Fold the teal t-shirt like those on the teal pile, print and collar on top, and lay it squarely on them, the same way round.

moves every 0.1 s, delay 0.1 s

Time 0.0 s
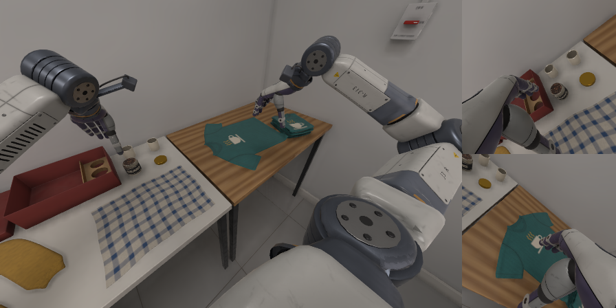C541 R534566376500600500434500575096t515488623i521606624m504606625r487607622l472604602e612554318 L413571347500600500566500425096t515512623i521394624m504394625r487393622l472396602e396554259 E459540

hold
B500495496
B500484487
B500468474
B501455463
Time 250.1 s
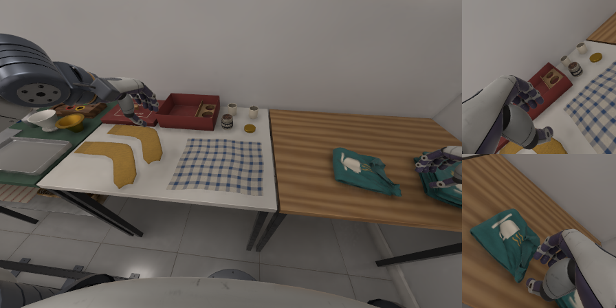C549 R640594312500600504510496599034t515523624i521571625m504571625r487572622l472573609e638552204 L443566345507597525471526408042t515482624i521425626m504425625r488425621l472423609e366555270 E504548

R511500481500504500500 B500500517
R511500481500504500500 B500500517
R510500483500503500500 B500500516
R509500484500503500500 B500500515
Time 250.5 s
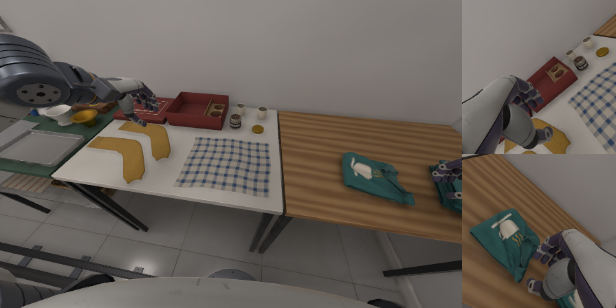C549 R645594304500600504516496599034t515523624i521571625m504571625r487572622l472573609e634551197 L443566345507597525471526408042t515482624i521425626m504425625r488425621l472423609e365555270 E504548

R509500484500503500500 B500500515
R508500485500503500500e493503487 B500500514
R507500486500503500500 B500500512
R506500487 B500500511
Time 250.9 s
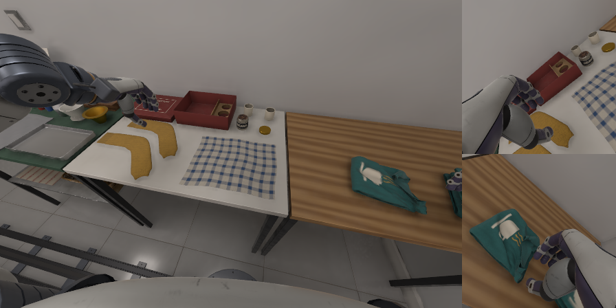C549 R649594298500600504520496598034t515523624i521571625m504571625r487572622l472573609e631551191 L443566345507597525471526408042t515482624i521425626m504425625r488425621l472423609e366555270 E504548

R506500488500502500500 B500500510
R505500489500502500500 B500500510
R505500490499502500500 B500500509
R504500492499502500500 B500500508
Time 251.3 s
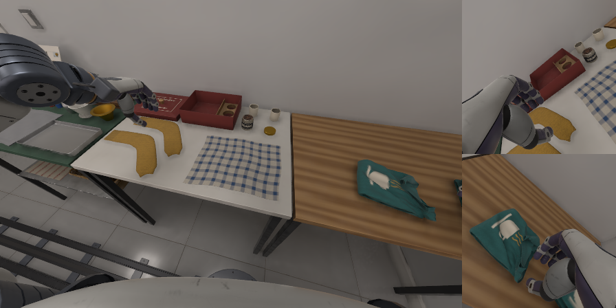C549 R651594293500600504523496597034t515523624i521571625m504571625r487572622l472573609e629551187 L443566345507597525471526408042t515482624i521425626m504425625r488425621l472423609e366555270 E504548

R504500493 B500500506
R503500494500501500500 B500500505
R503500495 B500500504
R502500496500501500500 B500500504
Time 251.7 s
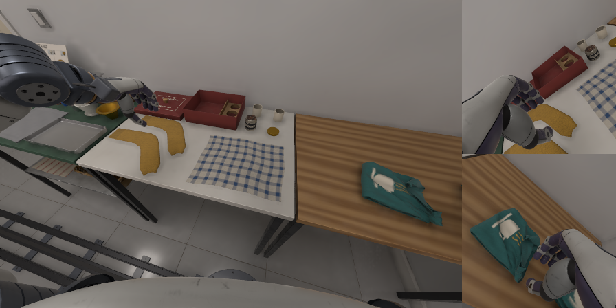C549 R652594290501600503525497597034t515523624i521571625m504571625r487572622l472573609e628551185 L443566345507597525471526408042t515482624i521425626m504425625r488425621l472423609e366555270 E504548

R501500497
B500500501
hold
hold
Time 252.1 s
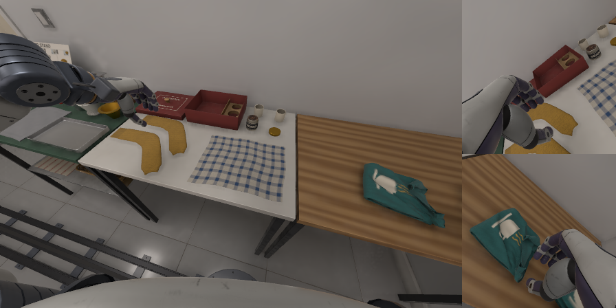C549 R653594289501600503526497597034t515523624i521571625m504571625r487572622l472573609e627551184 L443566345507597525471526408042t515482624i521425626m504425625r488425621l472423609e366555270 E504548

E494499
E473496
E442491
E408487
E380483
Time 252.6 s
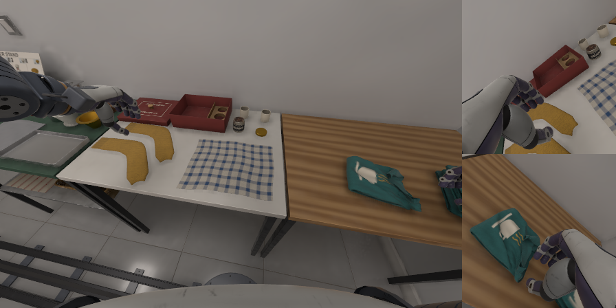C547 R643594309500600503512497599034t515523624i521571625m504571625r487572622l472573609e633551202 L427566336504597525485526405042t515482624i521425626m504425625r488425621l472423609e362556250 E496547

E365481
E365480
E379482
E406486
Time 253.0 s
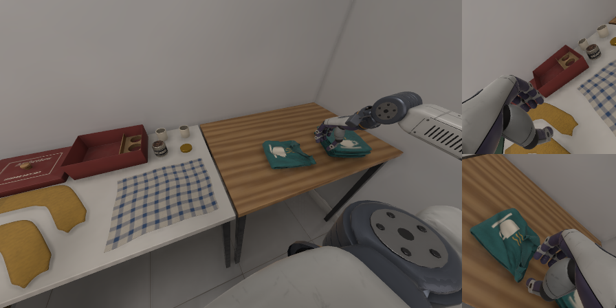C543 R580596373499600503457497590034t515523624i521571625m504571625r487572622l472573609e628553277 L383567279489597523538526411042t515482624i521425626m504425625r488425621l472423609e374557172 E463542

E441492
hold
hold
hold
